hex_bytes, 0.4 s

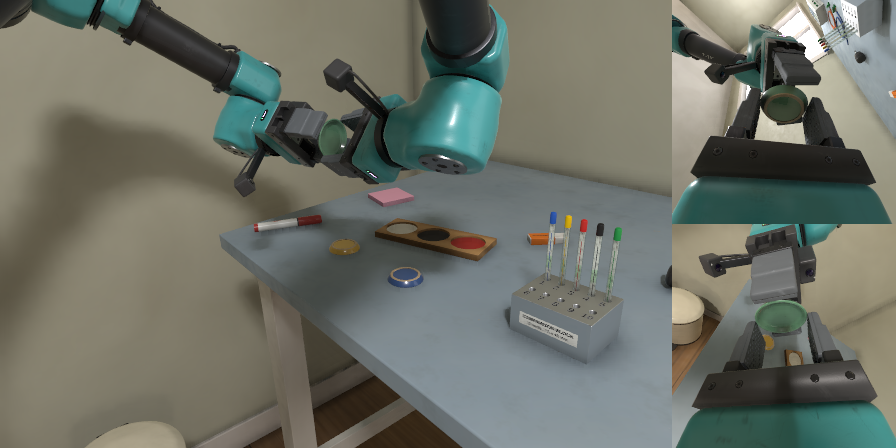R 2 144 638, -58 21 79, 47 -71 53, 54. L -23 136 649, 74 -1 -68, 49 70 52, 54. Camera 359, -3 37 93, 100 8 0

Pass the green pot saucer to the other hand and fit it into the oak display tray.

8008008008008008007AA8008008008008008003F0
